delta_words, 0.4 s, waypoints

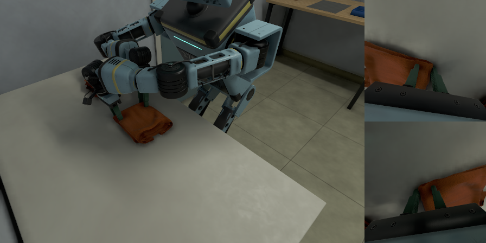R -174 625 809, -1 97 -25, 64 -19 -74, 31. L -273 626 722, 22 97 -5, -65 18 74, 31. Base. Camera 1443, 0 67 74, 100 0 0

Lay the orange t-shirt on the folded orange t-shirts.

R right 4 down 2 near 5 tipnear 1 tipright 1 close 9 L right 3 down 2 near 5 tipnear 1 tipright 1 close 7 B500500500
